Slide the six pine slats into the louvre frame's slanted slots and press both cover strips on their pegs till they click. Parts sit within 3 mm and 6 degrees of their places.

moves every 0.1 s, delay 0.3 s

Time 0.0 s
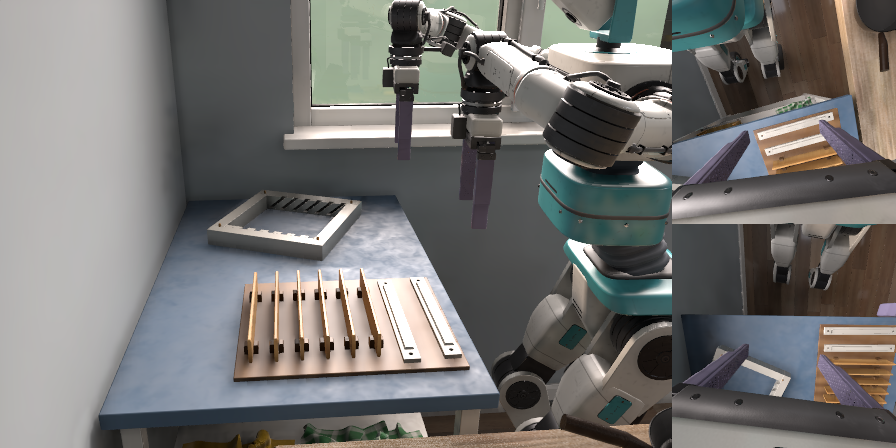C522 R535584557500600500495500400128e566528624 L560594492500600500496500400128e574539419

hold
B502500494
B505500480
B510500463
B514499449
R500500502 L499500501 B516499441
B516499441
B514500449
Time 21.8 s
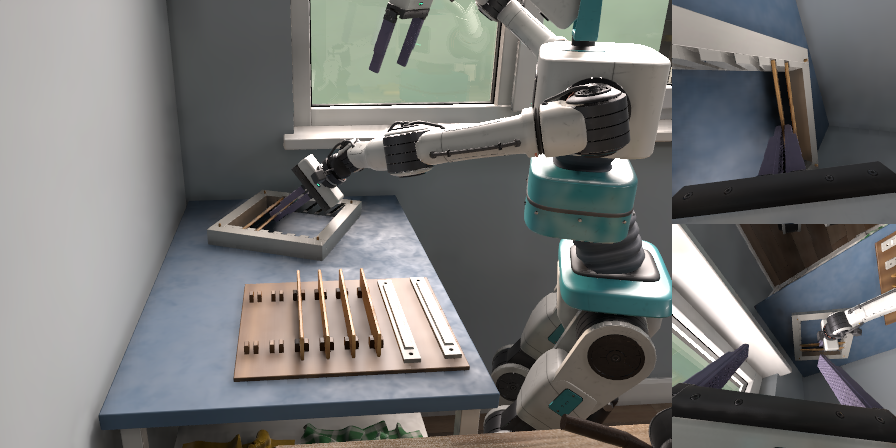C522 R531549615471594518446500416128e602512652 L462637596428565525439424521005e533572511

hold
L501500500500500500510
L501500500500500500508
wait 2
L500499499
L505494498
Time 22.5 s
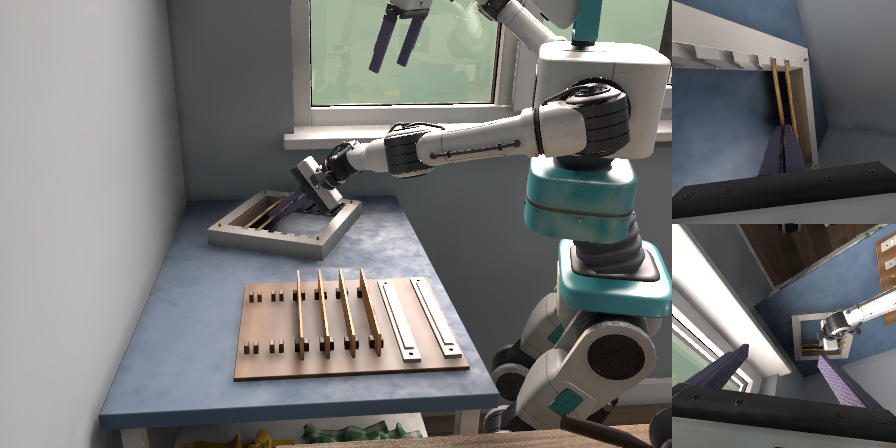C522 R531549616471594518446500416128e602512652 L462637596427564525439423520015e534572512

L512488495500500499500
L521482486499499498500
L525478474499498497500e486483469
L519482461498497493500e486481463
L511490450497495490500e489485459
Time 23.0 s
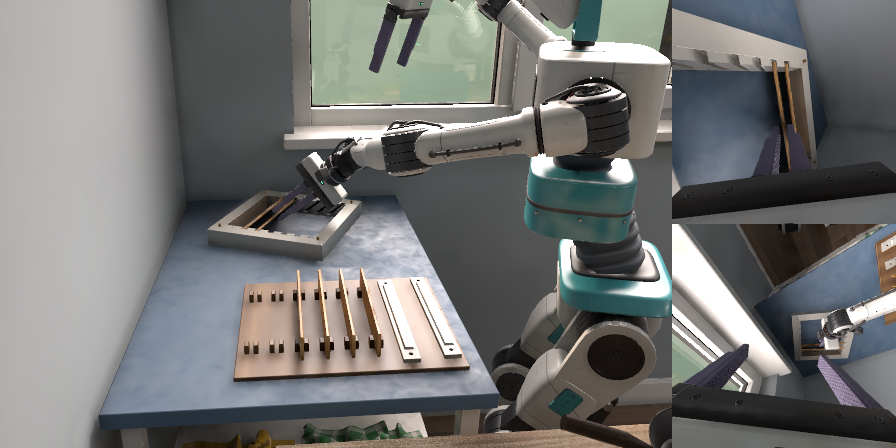C522 R531549616471594518446500416128e602512652 L465634595428565524439424521013e533571509

L507494446496494488500e492486460
L506496445496494488515e495487459
L506495444497494488500
L506496443497494487500
L506495444497494487500
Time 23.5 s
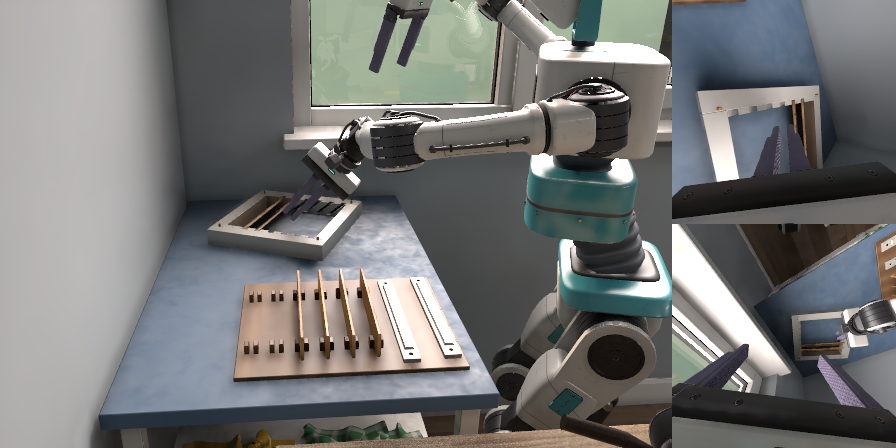C522 R531549616471594518446499416128e602512652 L474626568438577515425436518013e526561484

L506495445497494487500
L506495445498494487500
L506495444498494487500e510491462
L507495445498494488500e512490463
L507494446499494488500e513491466
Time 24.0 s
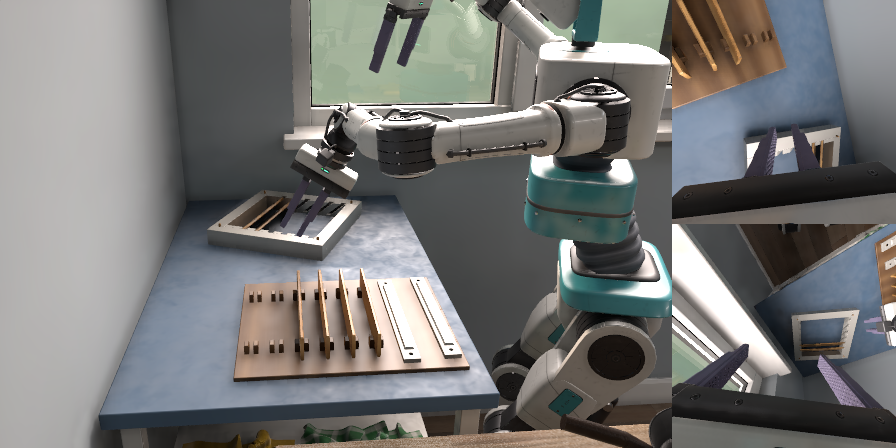C522 R531549616471594518446499416128e602512652 L477623538457590506411456512028e528557462

L507495446499494488500
L506494446499494488500
L507494446499494487500
L507494447500494487500
L507494448500495488500
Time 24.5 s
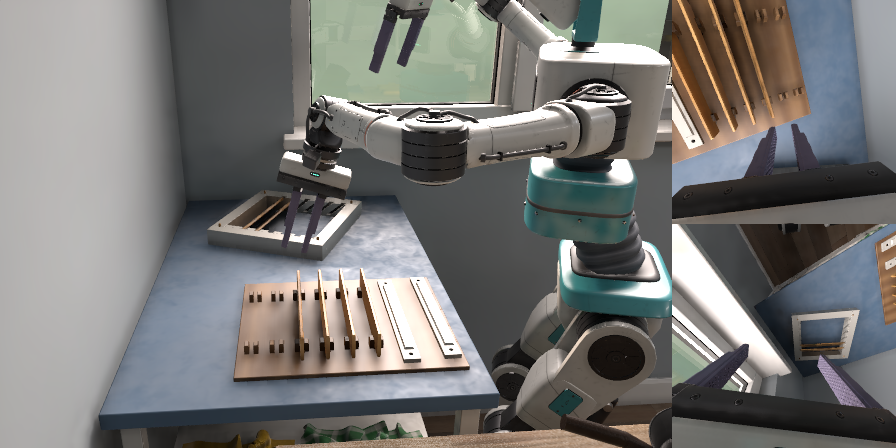C522 R531549616471594518446500416128e602512652 L481620508477597501403477502028e536553443

L506497451500495489500
L504506464500496492500
L503515479499498495500
L502517491499499498500
L500514498
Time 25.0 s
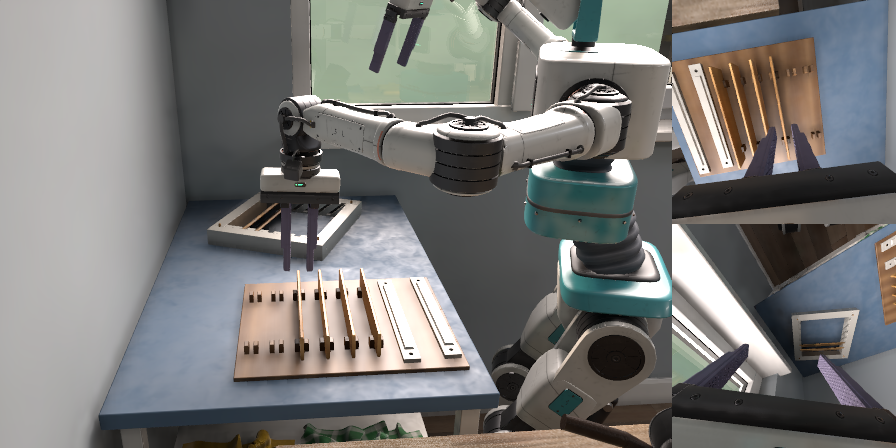C522 R531549615471594518446500416128e602512652 L485619482498600501400498493028e543553432

L500509500
L500505500
hold
hold
hold
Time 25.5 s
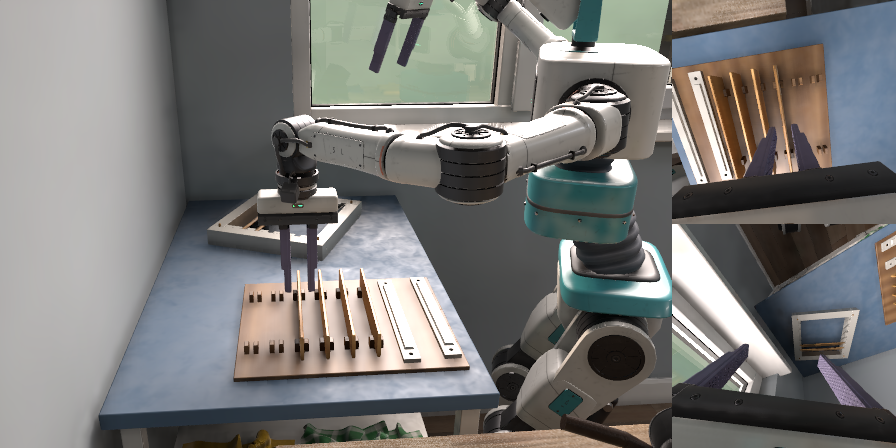C522 R531549616471594518446500416128e602512652 L485625479500600500400500492028e543555432

L500504501e499498501
L500509501e499499501
L500514500
L500517500
L500516499
L500512499
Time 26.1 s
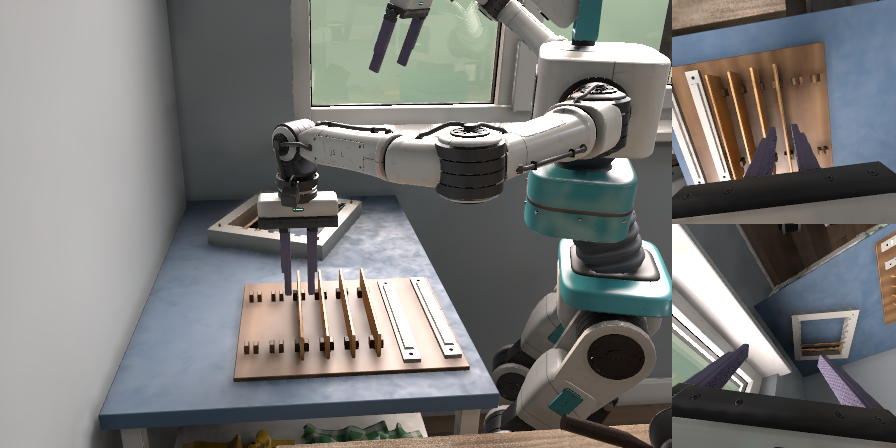C522 R531549616471594518446500416128e602512652 L485628480500600500400500492028e543556432

hold
hold
L500500500500500500472
hold
hold
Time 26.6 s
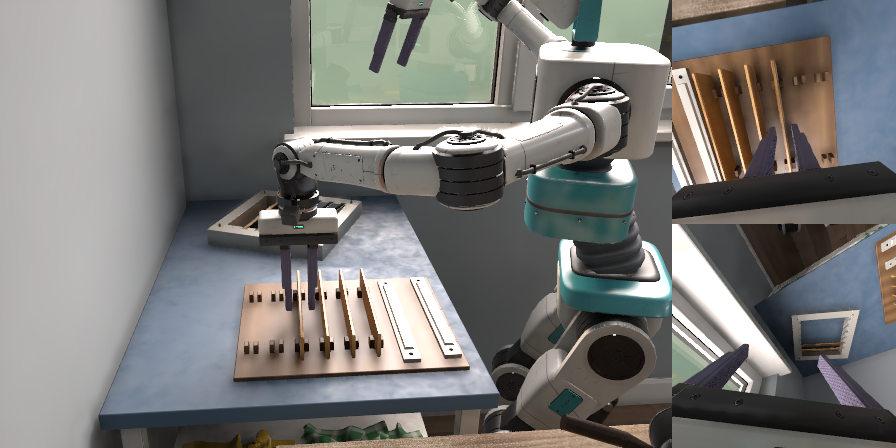C522 R531549616471594518446500416128e602512652 L485634479500600500400500492028e543557432

hold
hold
hold
hold
hold
L500492501
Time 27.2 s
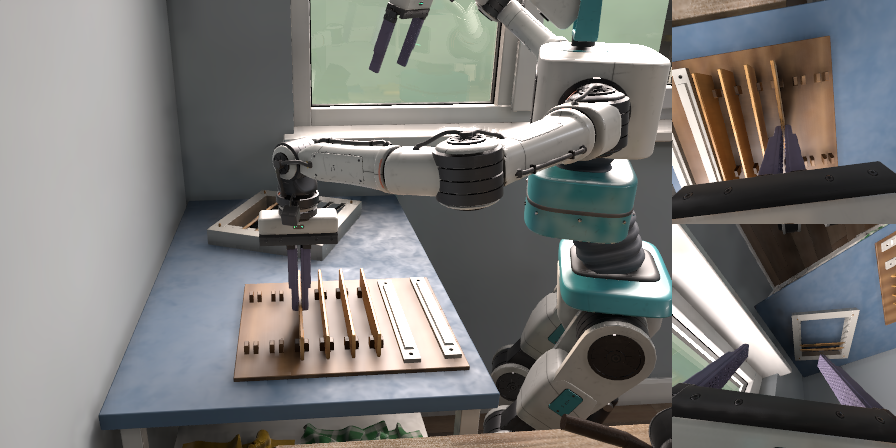C522 R531549616471594518446500416128e602512652 L485634479500600500400500492005e543557432

L500483501
L500471506500501501500
L500464514500502503500
L500472529500503507500
L501486542499505510500e491494511
L501496550500506512500e488495515
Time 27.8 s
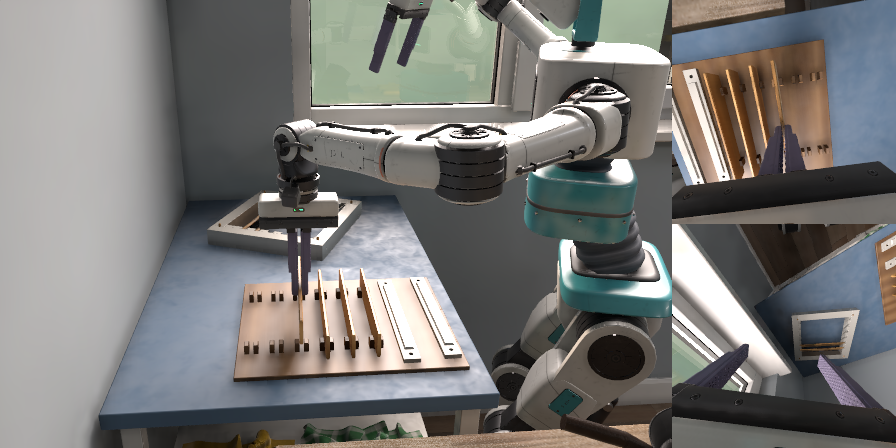C522 R531549615471594518446500416128e602512652 L485623482498600500400498493005e543554432

L501500552501506512500
L501501552501506512500
L501501552501506512500
L501501553502506512500
L501501553502506512500
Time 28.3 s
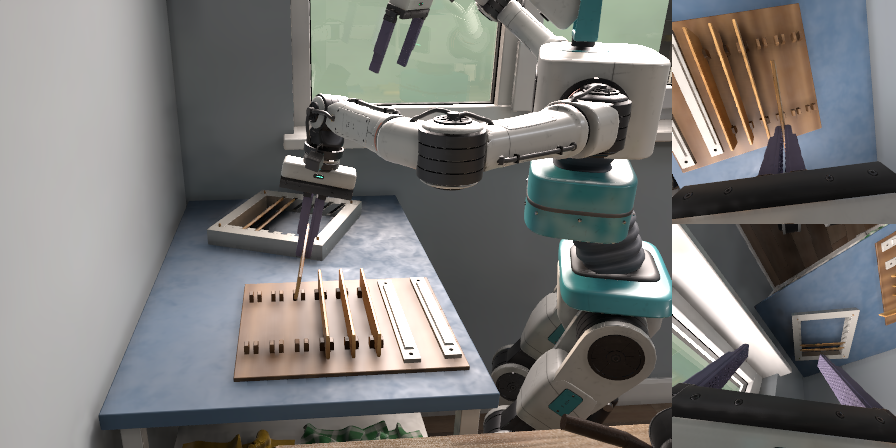C522 R531549616471594518446500416128e602512652 L485619506479598501402478502005e538553439

L502501552502506512500
L502500552502506512500e488503532
L501500553503506512500e489503536
L501500553503506512500e491505536
L502500552503506512500e493506537
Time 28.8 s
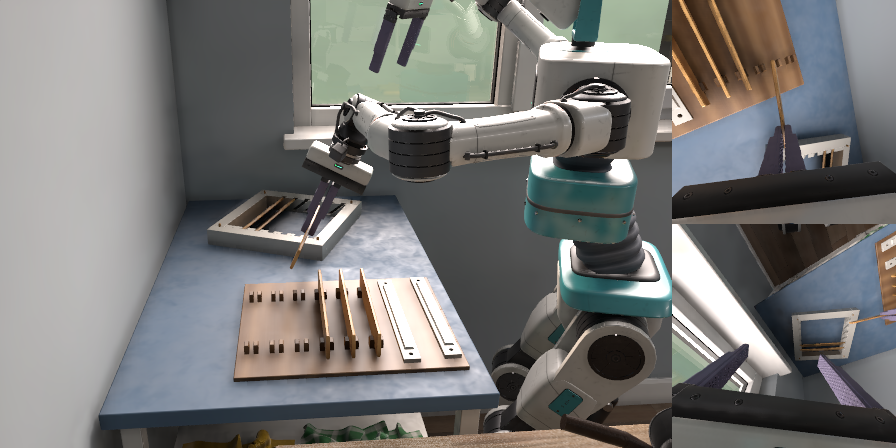C522 R531549615471594518446500416128e602512652 L486620537455589508412455513005e529555458

L502500553503507512500e495506538
L502500553504507512500e498509539
L502499553504506512500e500509540
L501500551504506511500e502509539
L499502546504505510500e504510535
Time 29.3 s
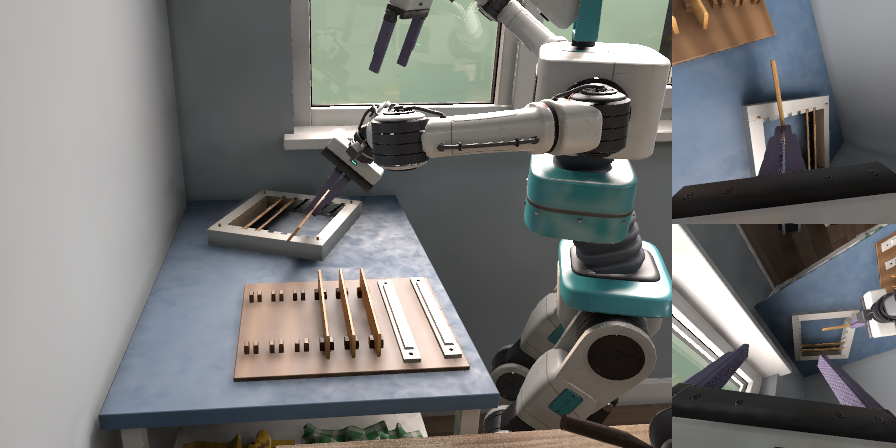C522 R531549616471594518446500416128e602512652 L487620567438576518426435519005e526559480

L494505534503504507500e504508525
L490510521502502504500
L489510510
L491507504
L494505501
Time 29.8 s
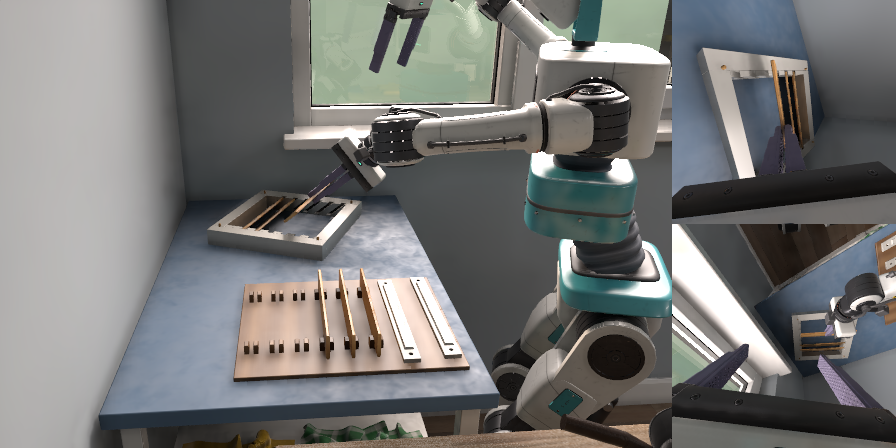C522 R531549616471594518446500416128e602512652 L486621587429565527438424521005e527562495

L497503501
L498502501
L498502500
hold
hold
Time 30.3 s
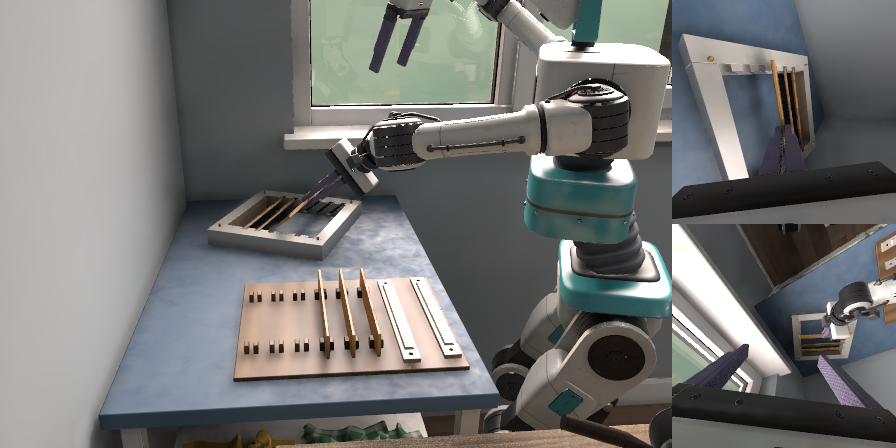C522 R531549615471594518446500416128e602512652 L482625589429564528439424520005e528565497

hold
L497503501
L493506502500501501500
L492507502
L493506501501500500500
L495504500
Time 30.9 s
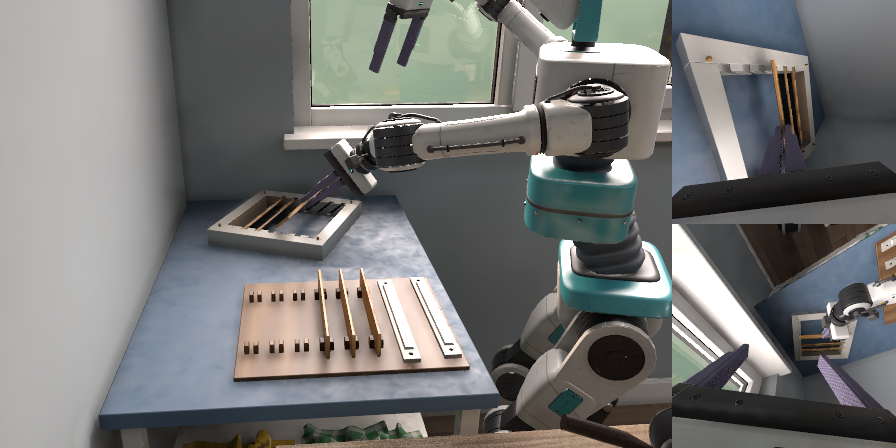C522 R531549616471594518446500416128e602512652 L481626590429565528439424520005e528566498

L496504498
L496505499
L494507502498499501500
L491509504497498501500
L488511505
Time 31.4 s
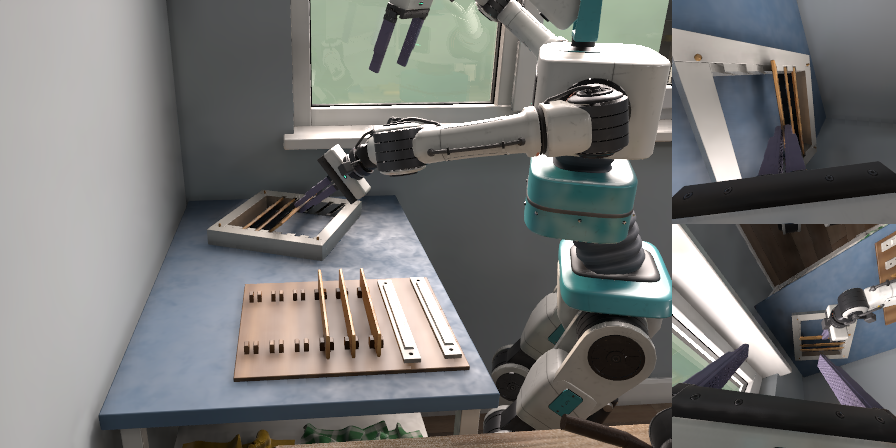C522 R531549616471594518446500416128e602512652 L478629590429564529439423520005e528567498

L487512505499499500500
L487512505
L489510504
L492507503
L496504502
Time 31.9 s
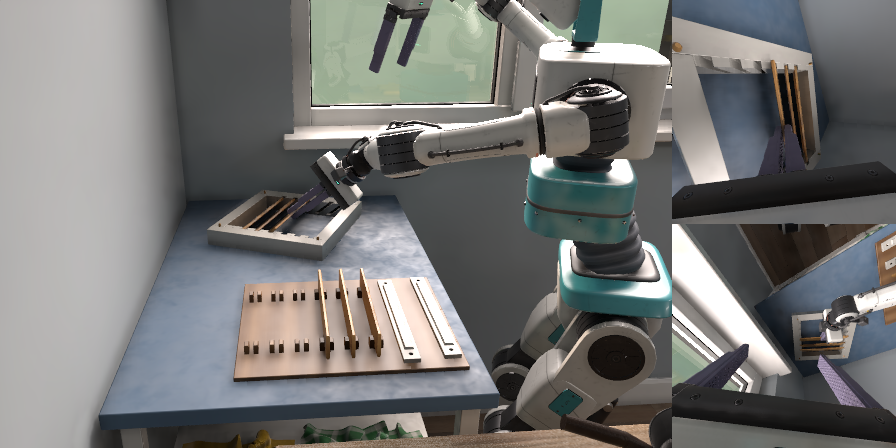C522 R531549615471594518446500416128e602512652 L472635592428564525439423521005e531571505

hold
hold
L501500500500500500510
L501500500500500500508
hold
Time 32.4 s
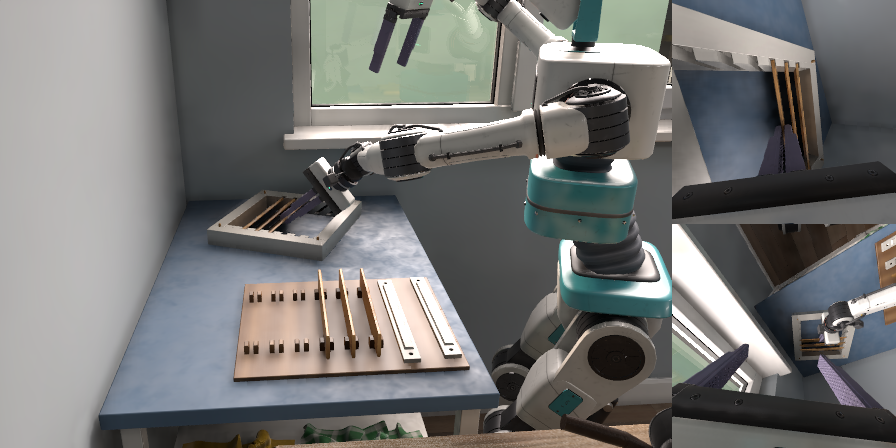C522 R531549616471594518446500416128e602512652 L469637593427564525439423521005e532572506

hold
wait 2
L500499500
L505494498
L512489495e495490492
L520482486499499499500
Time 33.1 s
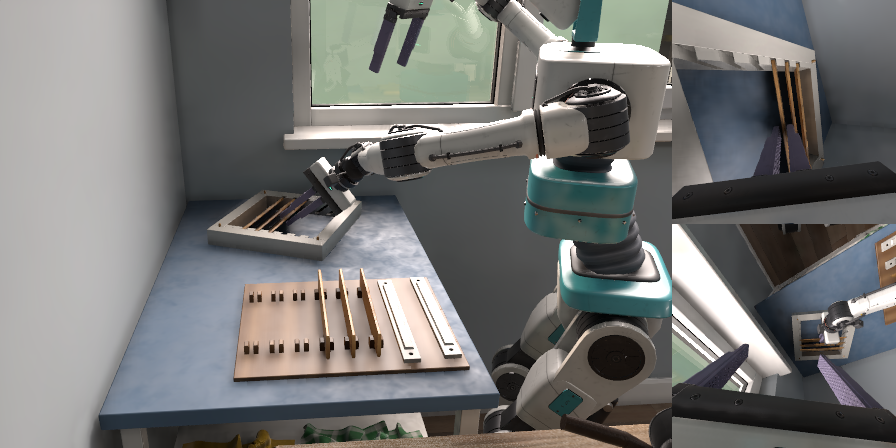C522 R531549616471594518446500416128e602512652 L469637593427564525439423521013e532572506

L525478477499498497500
L521482464498497493500
L514489452497495490500
L508493447497494488500
L507495446496494488515e496485460
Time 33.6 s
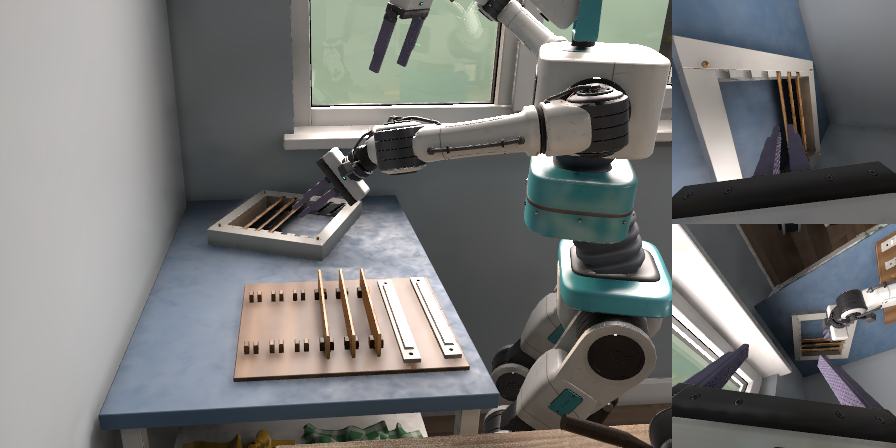C522 R531549616471594518446499416128e602512652 L479628583430568522435427520013e527566495

L507495446496494488500
L507495445497494487500
L507495445498494487500
L507495446498494487500
L507495446497494487500
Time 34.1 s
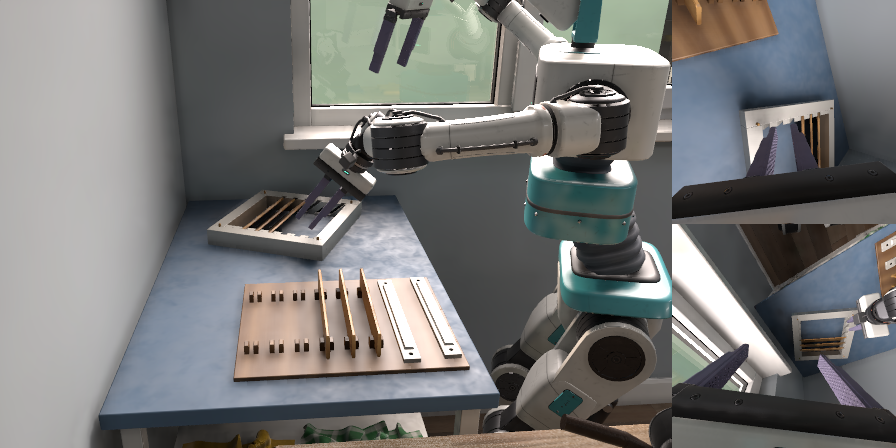C522 R531549616471594518446499416128e602513652 L484625554445583511419444516028e526559472

L508494446497494488500
L508495446498494488500e514490463
L508495447499494487500
L508494447499494487500
L508494447499494488500
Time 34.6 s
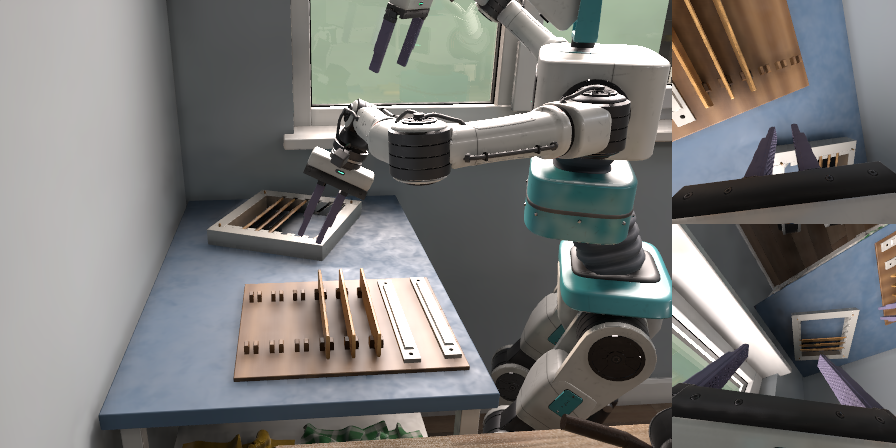C522 R531549615471594518446499416128e602512652 L488622525465593503407464508028e532555450

L508494448499494488500
L508494448499494487500
L508495450500494488500
L507498453500495489500
L505507466500496492500
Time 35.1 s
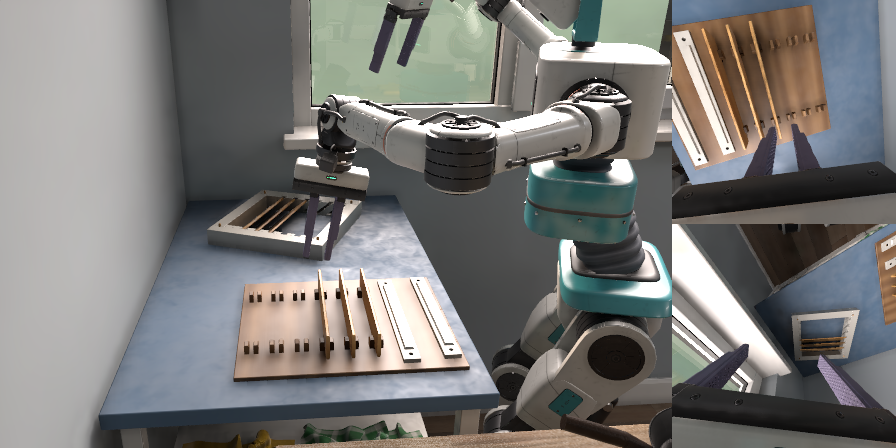C522 R531549616471594518446499416128e602512652 L493619496487599500401487498028e542553433

L503515481500498495500
L502517492
L500513498e500501500
L500508500e499499501
L499504501e499500501
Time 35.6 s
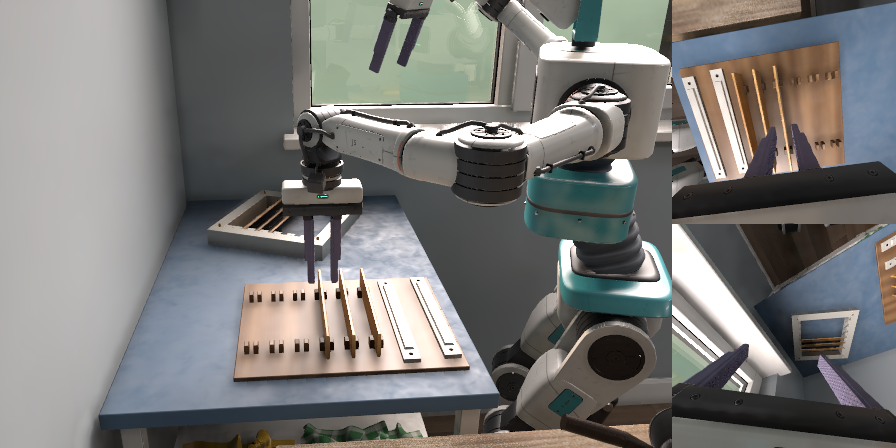C522 R531549616471594518446500416128e602512652 L495623480500600501400500492028e548554427

hold
hold
hold
L501504500500499500500
L501509500
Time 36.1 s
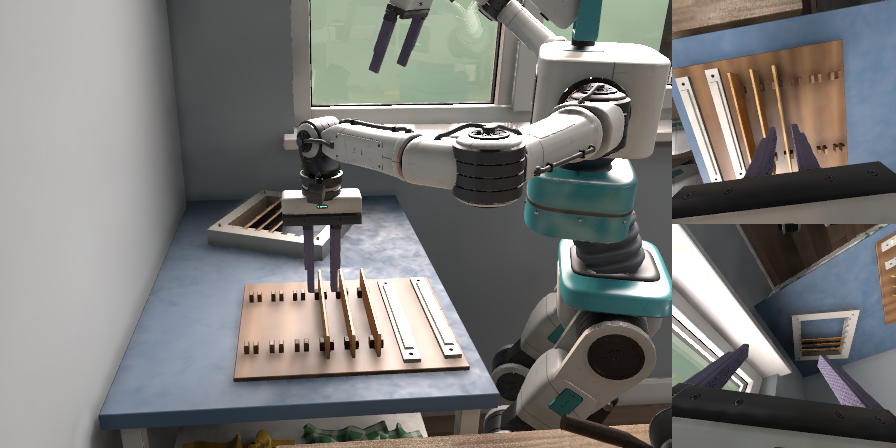C522 R531549616471594518446500416128e602512652 L495625480500600500400500492028e548554427

L500515500
L499518501
L500516500
L500511500
hold
L500501500
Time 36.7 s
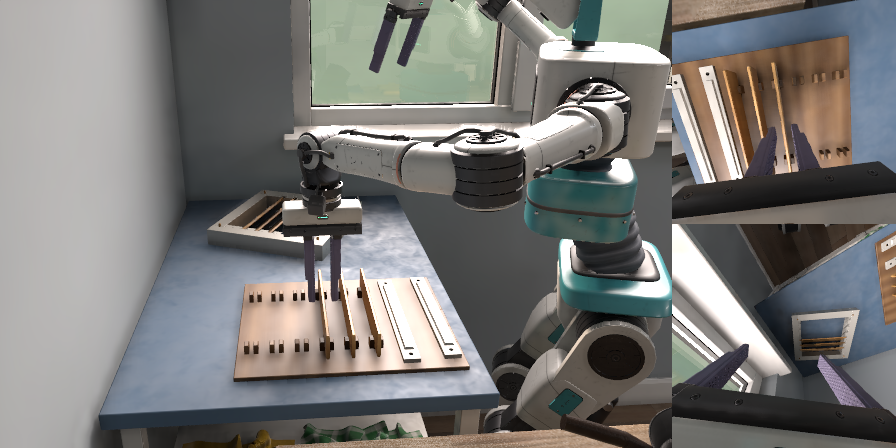C522 R531549616471594518446500416128e602512652 L495632480500600500400500492028e548557428

L500500500500500501472
hold
hold
hold
hold
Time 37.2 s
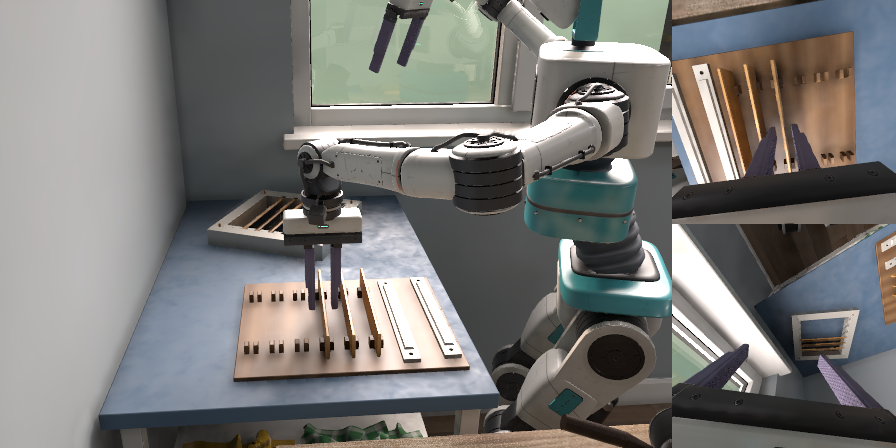C522 R531549616471594518446500416128e602512652 L495634480500600500400500491026e548557427

hold
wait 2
L500491500
L500481501
L500469508500501501500
L500464518500502504500e495488504
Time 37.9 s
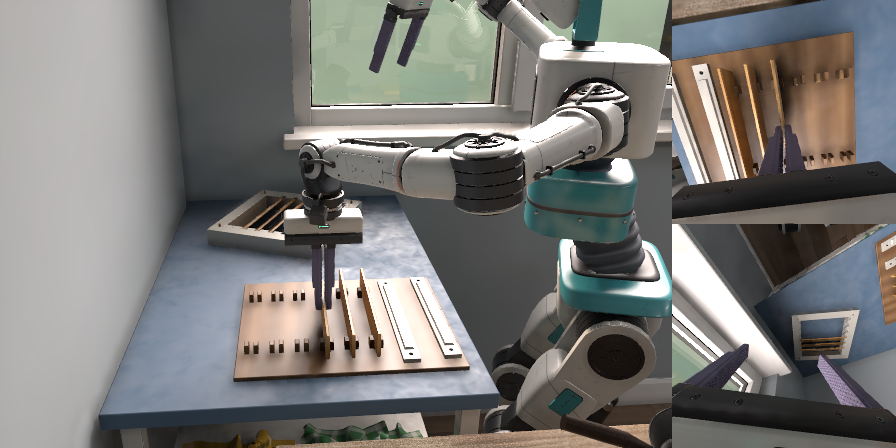C522 R531549616471594518446500416128e602512652 L495633480500600500400500491005e548557427

L500473533499504508500e490490510
L500488546499506511500e485496516
L500498553500506513500e481499521
L499501555501506513500
L500501555502507513500
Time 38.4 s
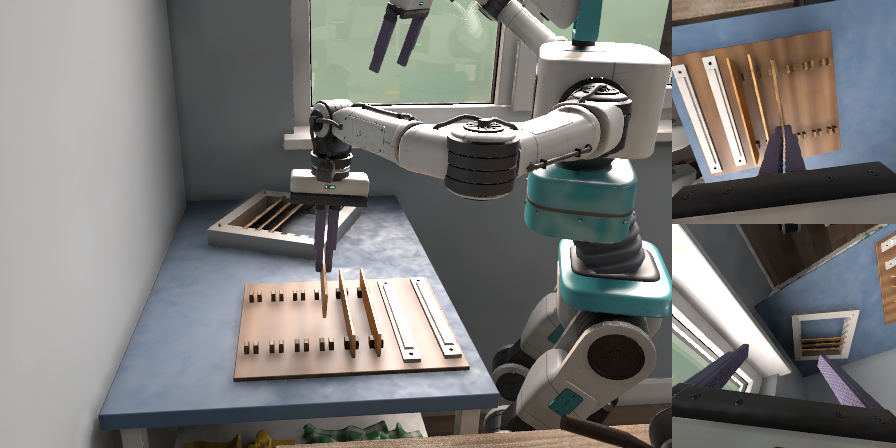C522 R531549616471594518446500416128e602512652 L495619494488599499401488497005e544553431

L500501555502507513500
L500501555502507513500
L500501555502507513500
L500501555502507513500e484503538
L501500556503507513500e486502542
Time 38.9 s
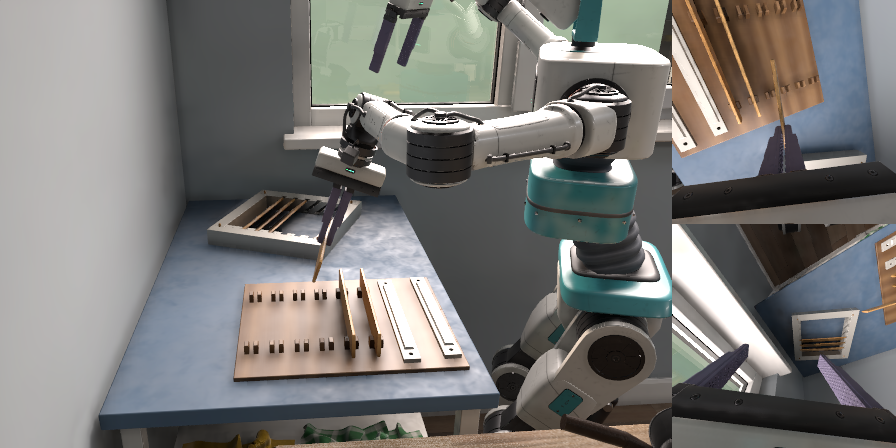C522 R531549615471594518446500416128e602512652 L495620524464593504407464509005e533554447

L500499556503507513500
L501500555503507513500
L501500556504507513500
L501500556505506513500
L501500555505506513500
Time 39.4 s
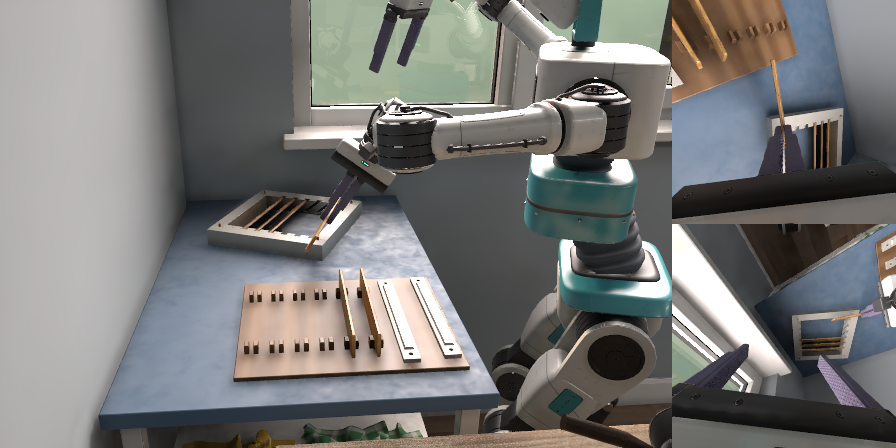C522 R531549616471594518446500416128e602512652 L495620555444582514420442518005e526557471

L500501552504506512500e503508541
L494505540503505509500e504507531
L489509526502504505500e503507516
L488511513501502502500e502506507
L489509505
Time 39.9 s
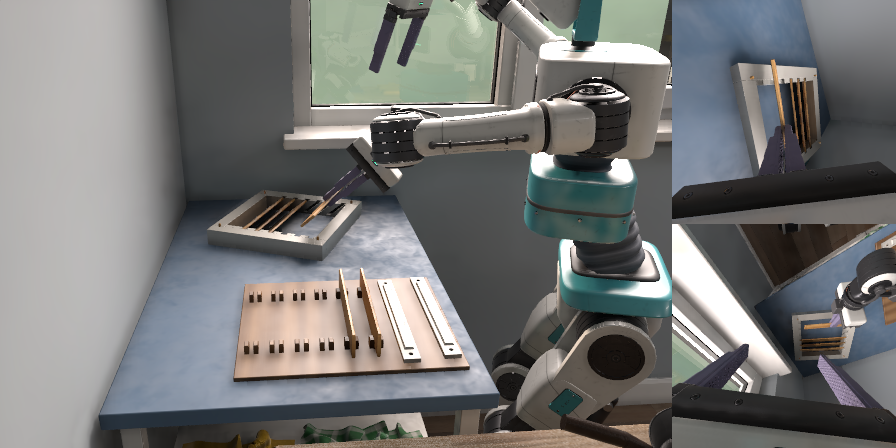C522 R531549616471594518446500416128e602512652 L495620581430567525436426520005e526561490

L493505502
L496504501
L497503500
L498502500
hold
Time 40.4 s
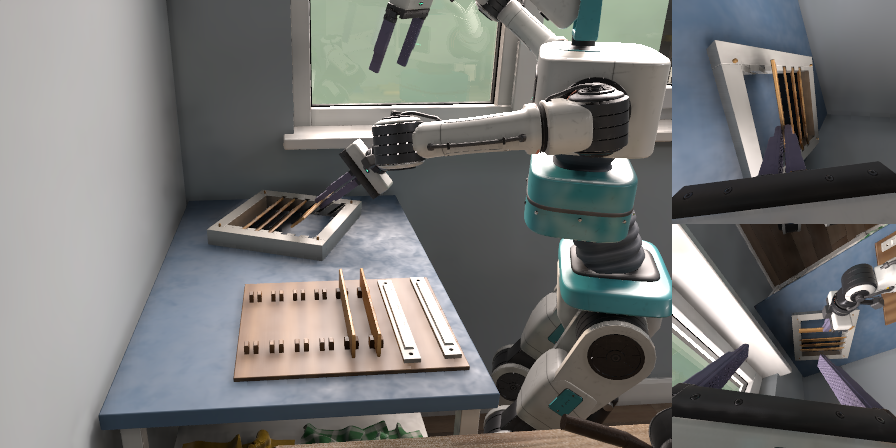C522 R531549616471594518446500416128e602512652 L490625587429565528439424521005e527564496

hold
hold
L496503501
L492506502501500500500
L492507502
L494506501
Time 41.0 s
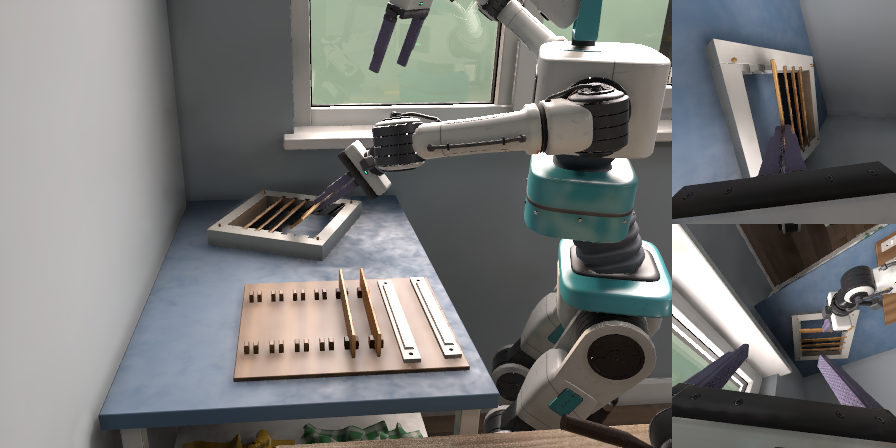C522 R531549616471594518446500416128e602512652 L490625587429565528439424521005e528565496

L495504500501500500500
L495504499
L495505499500499501500
L495506502498499501500
L492509504
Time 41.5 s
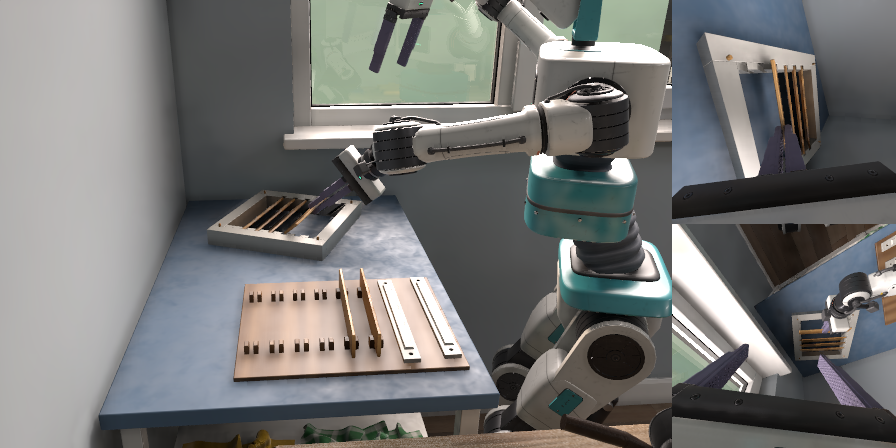C522 R531549616471594518446500416128e602512652 L486629588429564528439423520005e528567496

L488511505498498500500
L487512506
L487512506
L489510504
L492507502
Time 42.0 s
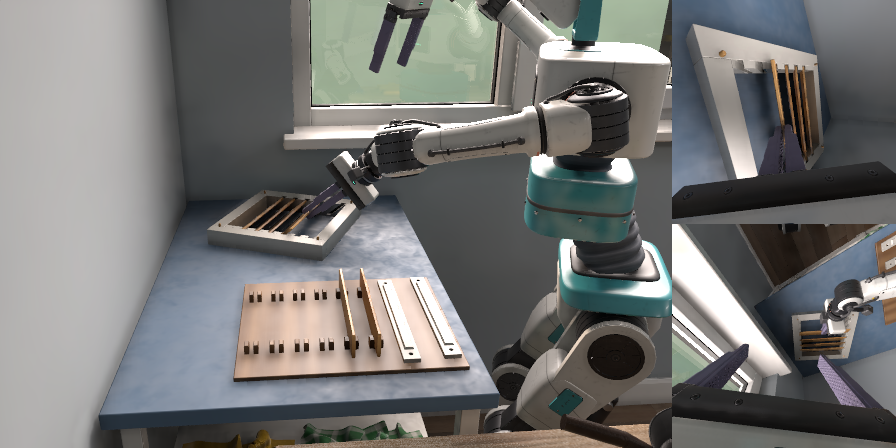C522 R531549615471594518446500416128e602512652 L481633589428564525439424520005e530569501

L496503502
L499501501
hold
hold
L500500500500500500510
